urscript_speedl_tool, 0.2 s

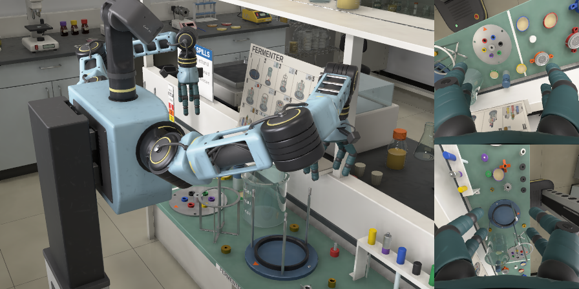R 254 563 1123, -6 100 -2, -92 -7 -38, 65, tips 19 -41 131, 19 41 131, -19 41 131, -19 -41 131. L -95 595 1670, 0 100 0, -19 0 98, 112, tips 19 66 131, 19 -66 131, -19 -66 131, -19 66 131. Base. Camera 925, 0 41 91, 100 0 0

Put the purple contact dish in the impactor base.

speedl(in_tool([0.094, 0.006, 0.114, 0.02, 0.00, -1.36]), a=5) # right
rq_move(105) # right
set_thumb([0.000, 0.000, 0.000]) # right
set_index([0.000, 0.000, 0.000]) # right
set_middle([0.000, 0.000, 0.000]) # right
set_ring([0.000, 0.000, 0.000]) # right
speedl(in_tool([0.000, 0.000, 0.000, 0.00, 0.00, 0.00]), a=5) # left
rq_move(0) # left
set_thumb([0.000, 0.000, 0.000]) # left
set_index([0.000, 0.000, 0.000]) # left
set_middle([0.000, 0.000, 0.000]) # left
set_ring([0.000, 0.000, 0.000]) # left
set_base([0.000, 0.000, 0.00])
